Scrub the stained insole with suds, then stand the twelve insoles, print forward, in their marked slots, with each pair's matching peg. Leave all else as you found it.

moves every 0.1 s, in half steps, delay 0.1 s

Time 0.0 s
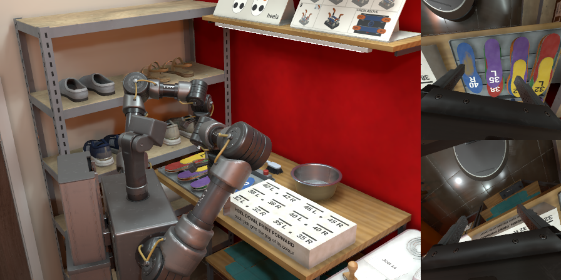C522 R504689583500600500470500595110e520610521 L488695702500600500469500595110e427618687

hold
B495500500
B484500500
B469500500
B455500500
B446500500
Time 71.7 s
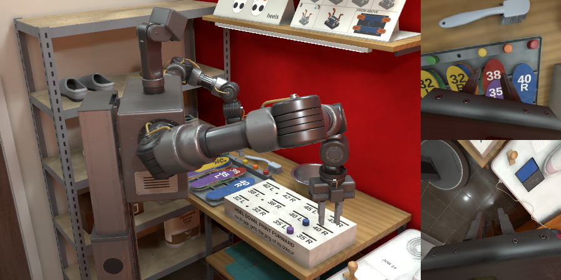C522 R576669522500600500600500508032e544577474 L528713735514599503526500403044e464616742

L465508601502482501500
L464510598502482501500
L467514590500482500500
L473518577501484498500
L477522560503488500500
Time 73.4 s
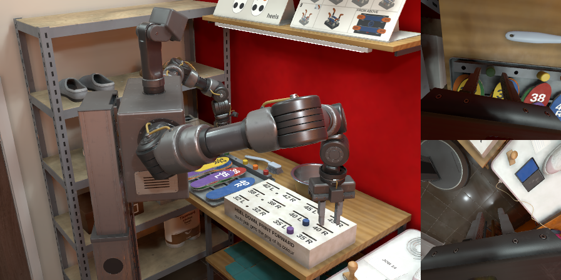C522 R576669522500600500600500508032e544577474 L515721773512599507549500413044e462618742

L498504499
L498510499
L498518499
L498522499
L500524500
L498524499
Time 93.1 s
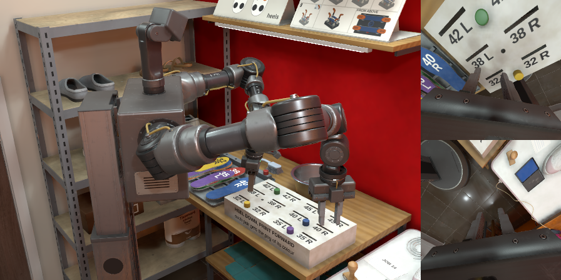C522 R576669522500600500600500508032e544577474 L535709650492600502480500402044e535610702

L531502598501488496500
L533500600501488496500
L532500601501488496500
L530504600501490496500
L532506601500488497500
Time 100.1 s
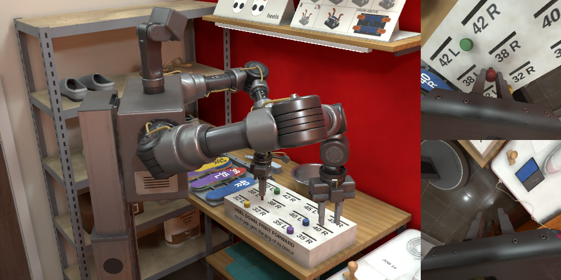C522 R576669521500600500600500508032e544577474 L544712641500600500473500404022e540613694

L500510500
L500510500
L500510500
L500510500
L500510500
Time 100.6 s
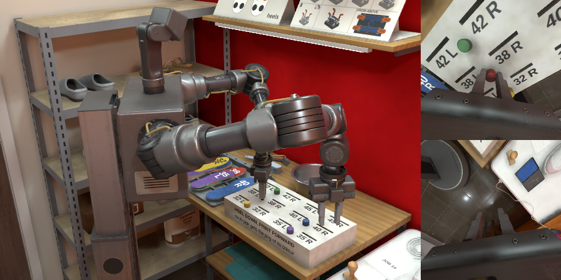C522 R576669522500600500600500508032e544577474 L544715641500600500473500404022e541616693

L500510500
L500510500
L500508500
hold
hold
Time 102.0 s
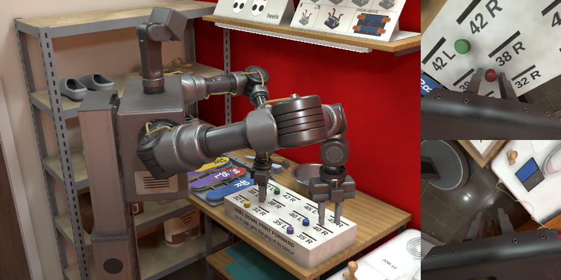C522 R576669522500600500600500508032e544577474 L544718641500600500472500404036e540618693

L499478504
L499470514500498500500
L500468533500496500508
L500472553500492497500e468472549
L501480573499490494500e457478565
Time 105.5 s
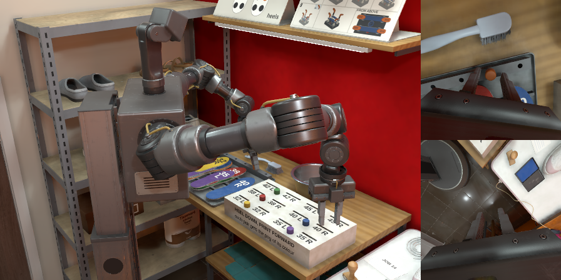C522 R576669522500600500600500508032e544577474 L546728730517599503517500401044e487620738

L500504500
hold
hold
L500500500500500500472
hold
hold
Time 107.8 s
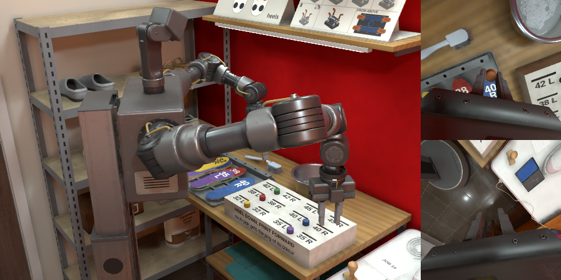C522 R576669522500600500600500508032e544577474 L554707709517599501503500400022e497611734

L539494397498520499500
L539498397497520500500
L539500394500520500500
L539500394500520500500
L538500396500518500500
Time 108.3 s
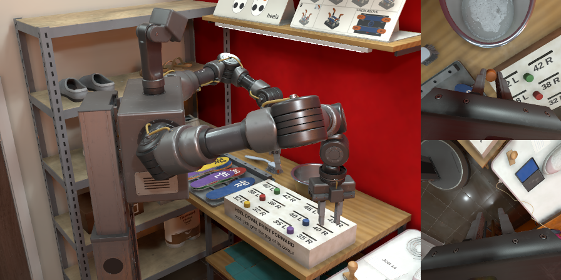C522 R576669522500600500600500508032e544577474 L566705678517599497483500402022e517610721

L538500396500520500500
L538502396500520500500e567500423
L539500397498520499500e560498420
L541500396498520499500e555500419
L537502398500520500500e551504411
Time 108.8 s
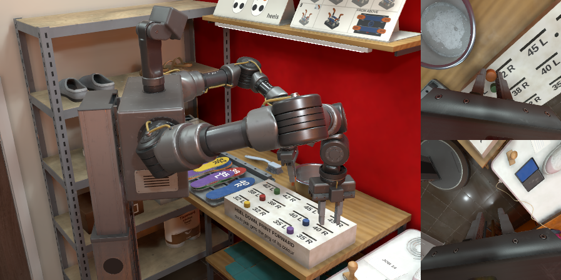C522 R576669522500600500600500508032e544577474 L576705651516599494465500406022e536611701

L539498394500518500500
L538500396498518499500
L539500397498520499500
L536506405501520498500
L532510414501516498500
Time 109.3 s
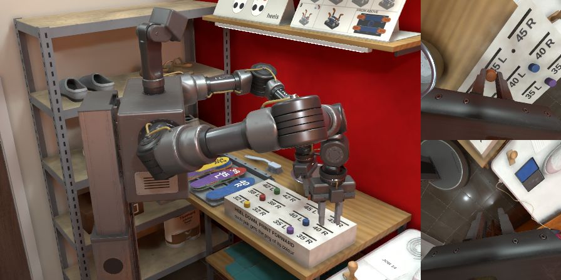C522 R576669521500600500600500508032e544577474 L586706623514599491449499414022e548612677

L525514434498512499500
L517516450498510499500
L509518474
L504514491
L501508498
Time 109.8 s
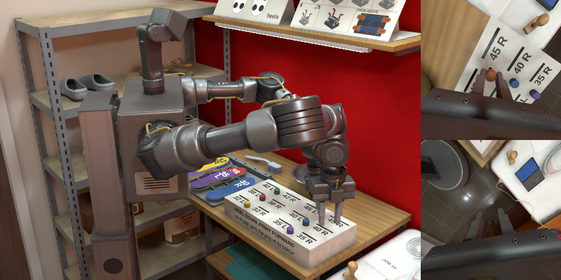C522 R576669521500600500600500508032e544577474 L592710607513599490440500420022e551616660

hold
hold
hold
hold
L499502502
L499506502
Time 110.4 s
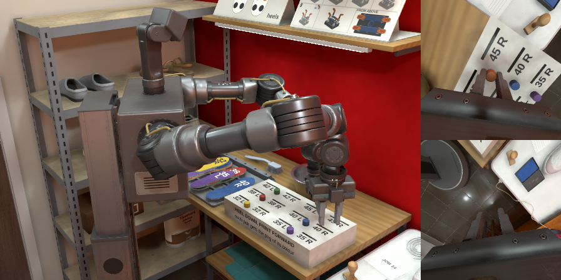C522 R576669521500600500600500508032e544577474 L592711607514598489441500420022e551617660

L499510502
L499510502
L500510500
L500510500
L498510499
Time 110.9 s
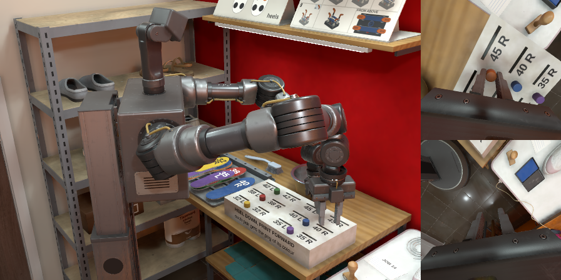C522 R576669521500600500600500508032e544577474 L592713607514599489440500420022e551618660

L500510500
L500510500
L500510500
L500510500
L499510502
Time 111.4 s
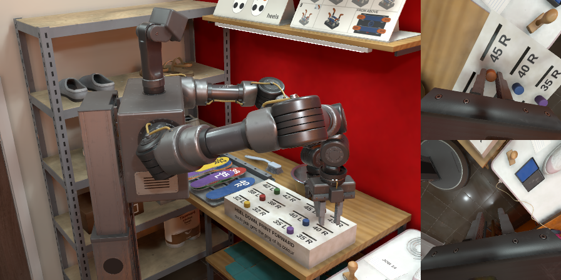C522 R576669521500600500600500508032e544577474 L592716607514599489441500420022e551620659

L499508502
hold
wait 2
L500500500500500500514
hold
hold
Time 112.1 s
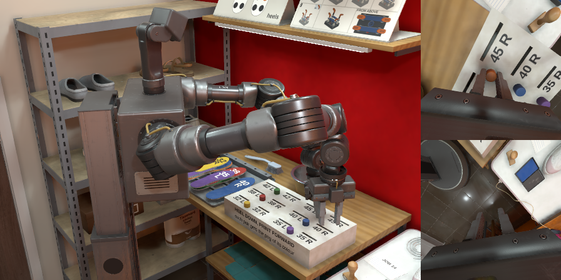C522 R576669521500600500600500508032e544577474 L592717607514598489441500420022e551621659

hold
L498490499
L498474499
L500462500
L500458500
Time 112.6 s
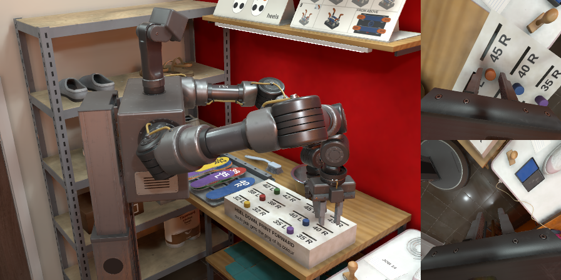C522 R576669522500600500600500508032e544577474 L592715607514598489440500420036e551620660

L500466500
hold
hold
hold
hold
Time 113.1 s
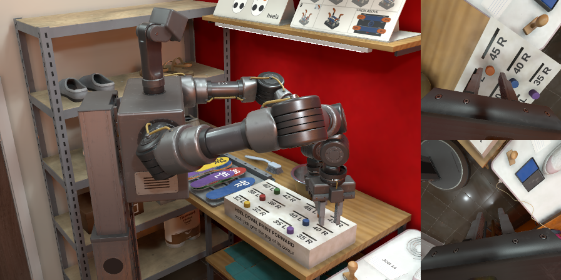C522 R576669522500600500600500508032e544577474 L592709607514598489441500420036e551615661

L500498500
R500492500e500492500 L500490500e500484497
R500478500e500478500 L500476500e501470498
R500462500e498462499 L499462502e500460500
R497450500e498454499 L497450500e499456502
R497446500e498452499 L498448499e500452500
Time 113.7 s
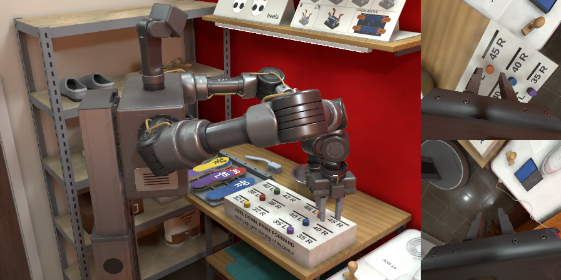C522 R576665521500600500600500508032e544573474 L592704607514599489441500420036e551610661

R500450500e498454499 L500452500e500452500
R500456500e500458500 L500458500e500456500
R500460500e500458500 L500458500e500458500
R500460500e500458500 L500458500e500458500
R500460500e500460500 L499460502e500460500
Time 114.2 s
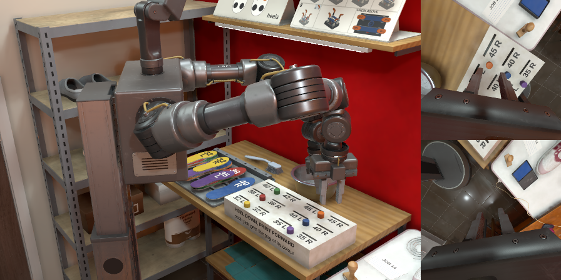C522 R576653521500600500600500508032e544561474 L592693607514598489441500420036e551598661

R499460502e500460500 L499460502e500460500
R499466502e503464500 L500466500e500464500
R500478500e503472500 L500478500e500476497
hold
hold
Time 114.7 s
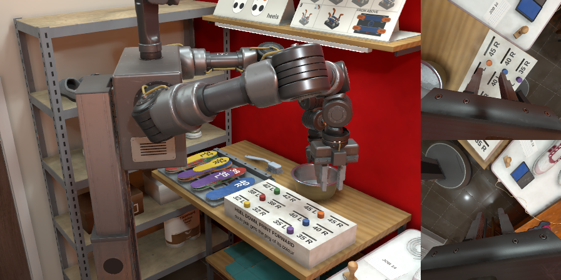C522 R576643522500600500600500508032e544551474 L592682607514598489441500420036e551588660

hold
hold
hold
B500500502
B500500510
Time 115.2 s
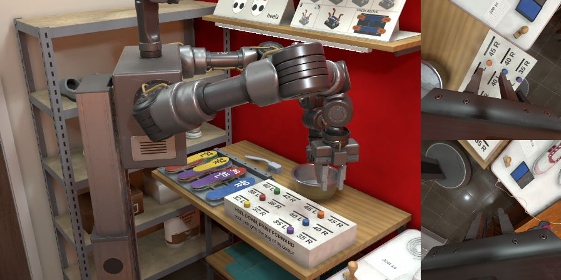C522 R576643521500600500600500508032e544551474 L592682607514599490441500420036e551588660

B500500524
L500500503 B500500538
R500498507 L500500507 B500500550
B500500560
R501498506 L499500504 B500500568
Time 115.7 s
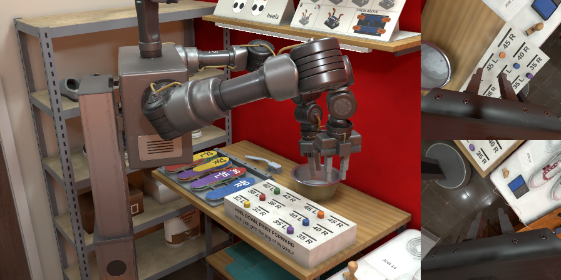C522 R583643538500600500598500520032e555551485 L588682625515599491451500413036e543588671

R500500503 B500500573
B500500576
B500500577
L497498500 B500500576
B500500570
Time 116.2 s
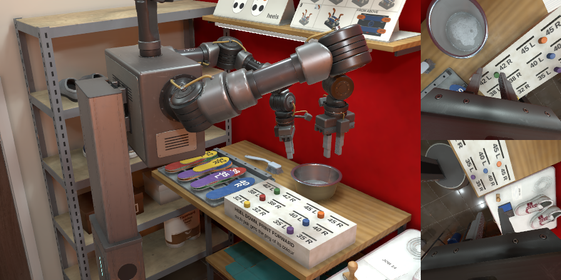C522 R589643574500600500590500544032e577551518 L573682659516599495474500403036e515588694

B500500564
B500500555
L502500497 B500500544
R501500496 L502500497 B500500530
B500500517
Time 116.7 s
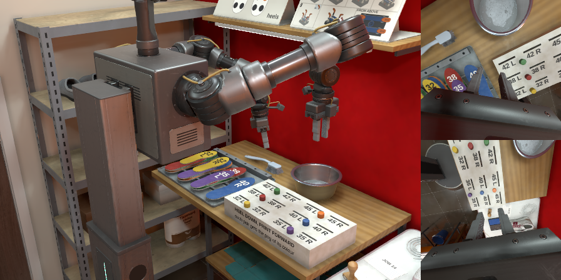C522 R587643607500600500577500563032e587551549 L551682687517598499497499400036e489588707

R502500494 L504498495
hold
hold
hold
hold
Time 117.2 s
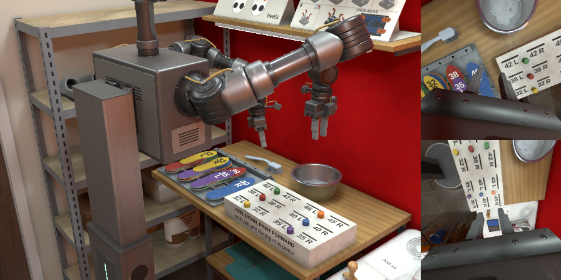C522 R587643609500600500576500565032e588551552 L550682688517599499499500400036e485588708

hold
hold
hold
R494502508499504502500 L490506503500496500536
R483504522499508504500 L477512508499492502500
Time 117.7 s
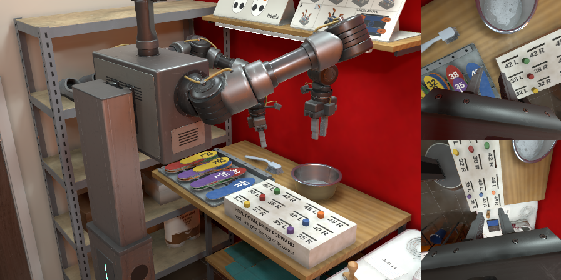C522 R587643609500600500576500565032e588551552 L550682688517598499499500400036e485588708

R470506540500514507500 L459522514498486503500
R460508557498520509500 L443532522499482504500
R448512573496526512500 L426542525498476506500
R441512586498532513500 L414548528497472508500
R437514588496534515500 L410550530497470508500
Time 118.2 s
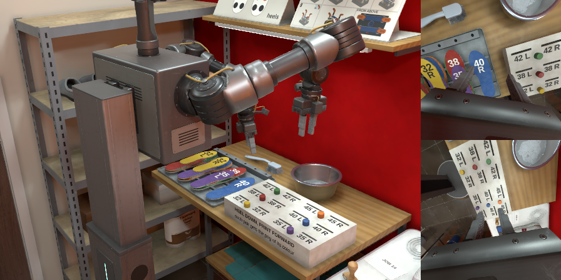C522 R577645623491600498586508550032e587554564 L536690693513599501516498401072e478593714

R437514588496532515500 L410552530498468509500
R437514588498532516500 L411550529498468509500
R437514588499534514500e475530574 L410552527497470508500
R437514588499534514500e472530571 L410552527497470508500
R437514591498532516500e469530569 L411552529497470508500
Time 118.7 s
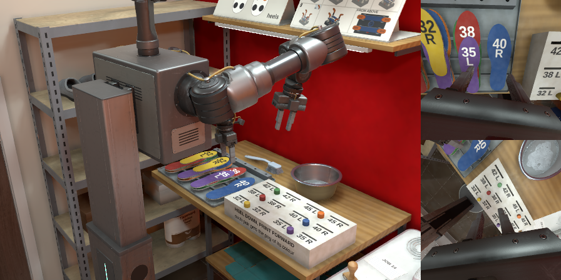C522 R562649644479598500595521524032e582561585 L514703700507600501540498409072e463602724

R437514591498532516500e467538568 L417552528498472506500
R437512591498532516500 L425554524498476506500
R439514589498534513500 L444550518499480504500
R441514586498532513500 L462544511499486504500
R447512578498528513500 L478534506500492503500
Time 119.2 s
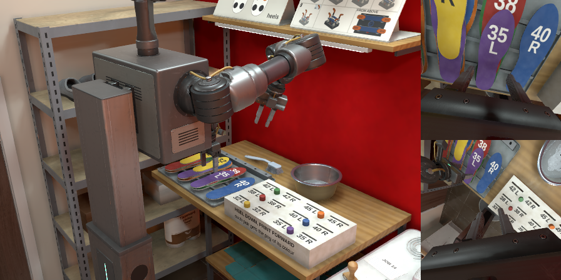C522 R545652668466594505594534494032e572571604 L494717707501600500561499421072e449611728

R457510565499524512500 L490524503
R470506547500518507500
R481504528502512504500 L501502498
R490502513502506501500
R498500503
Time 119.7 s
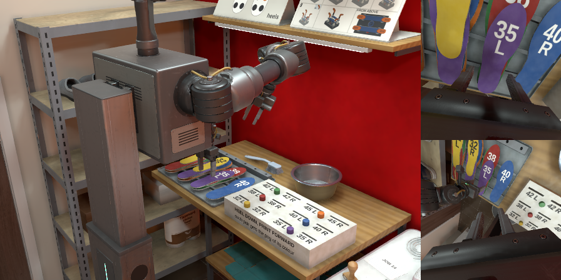C522 R535655684460591511588542476032e563578614 L491722708500600500564500423072e447615728

hold
hold
hold
L500502500
L501506498
L500510497
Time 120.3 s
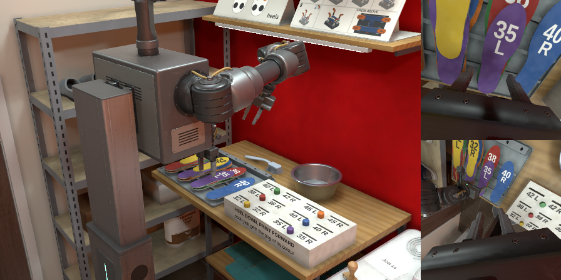C522 R534655684460591511587542475032e563578614 L491722707500600500564500423072e447615728

L501510498
L500510500
L500510500
L500510500
L501510498e504500498
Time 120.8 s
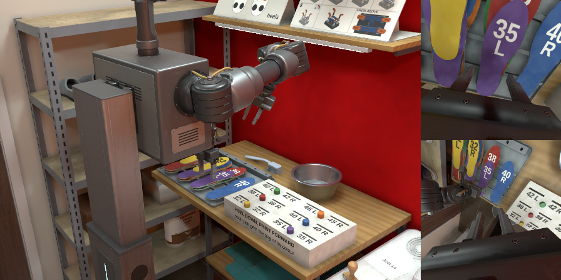C522 R534655684460591511587542475032e563578614 L491725707500600500564500423072e448617727

L500510497
L501508498
L500510500
L500510500
L500510500
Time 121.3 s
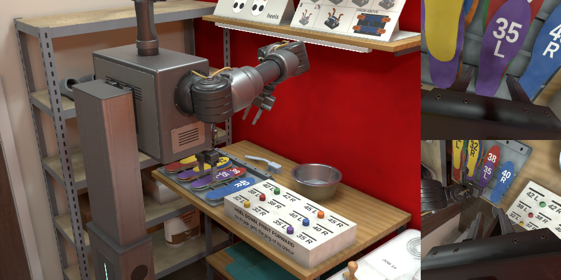C522 R534655684460591511587542475032e563578614 L491728707500600500564500423072e449618726

L501510498498500499500
L501510498
L500508500
L500506500
L500504500
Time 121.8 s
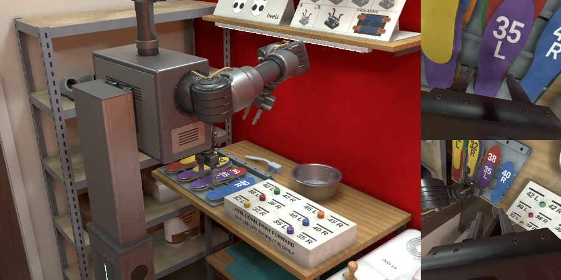C522 R534655684460591511587542475032e563578614 L492730707500600499564499423072e449619725

hold
hold
L498500499500500500480
hold
hold
hold
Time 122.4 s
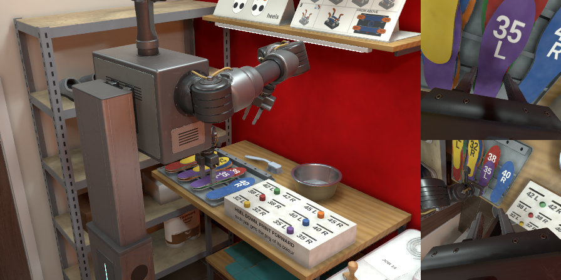C522 R534655684460591511587542475032e563578614 L491731707500600499564499423059e449620725

hold
L500500500500500500491
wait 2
L500490500
R501500498 L501478498
L504466498501502496500
L510458497502506491500
L515454494504510485500
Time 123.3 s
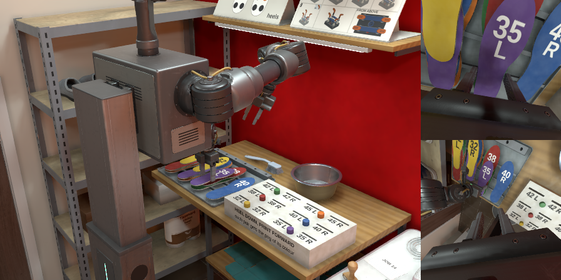C522 R534655684460591511587542475032e563578614 L492727707501600500563499423059e448617726

L520458490504514478500
L523464490505518474500
L524470488504522471500
L528472486506522469500
L528472486507522468500
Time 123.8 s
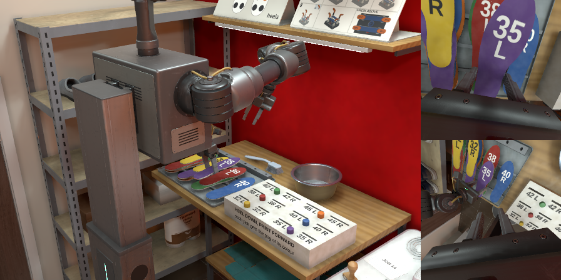C522 R534655684460591511587542475032e563578614 L497716704521598502551491414059e439612731

L528470486505522466500
L528470486504520468500e454500508
L528470486504520468500
L526470485506522469500
L526470485506522469500
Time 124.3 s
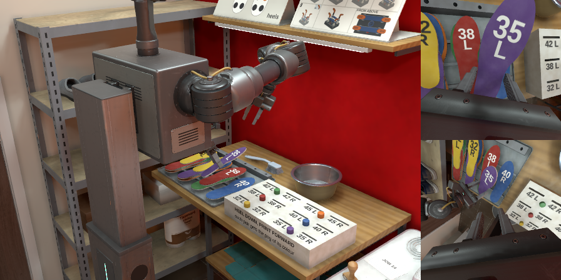C522 R534655684460591511587542475032e563578614 L504709701546589501531484406059e428613733

L526468485505522466500
L525468484505522466500
L525468484504522468500
L526468482504522468500
L526468485505520466500
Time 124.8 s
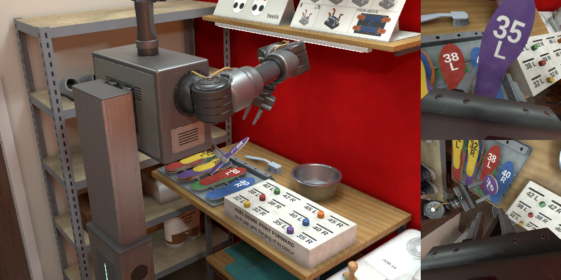C522 R534655684460591511587542475032e563578614 L511700697570571492505484401059e418616732

L525468484507520468500
L523468482506522469500
L519470484503520472500
L515476486502516477500
L513482490503510482500
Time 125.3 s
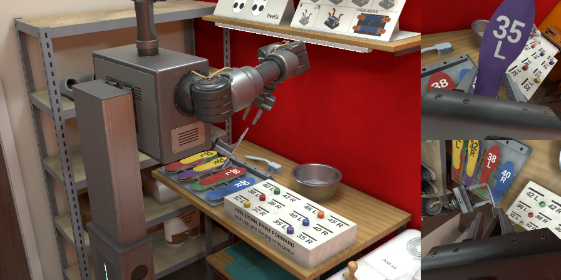C522 R534655684460591511587542475032e563578614 L517693693584551481484490402059e414620731

L508490493503506490500
L502496497501504496500
L501498498500502497500
hold
hold
